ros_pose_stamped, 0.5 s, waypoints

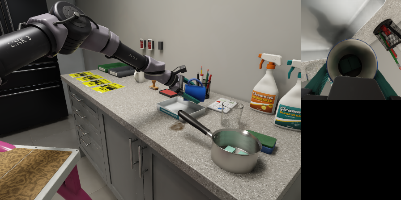R 683 663 85, 80 29 -53, 4 85 52, 76. Camera 573 -203 395, -12 92 -37, 99 12 -2
pose: {position: {x: 0.6832, y: 0.6626, z: 0.0850}, orientation: {x: 0.140, y: 0.864, z: 0.234, w: 0.422}}
gripper: {position: 0.0765}

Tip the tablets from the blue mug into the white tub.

pose: {position: {x: 0.6691, y: 0.6632, z: 0.0913}, orientation: {x: 0.100, y: 0.780, z: 0.251, w: 0.565}}
gripper: {position: 0.0663}
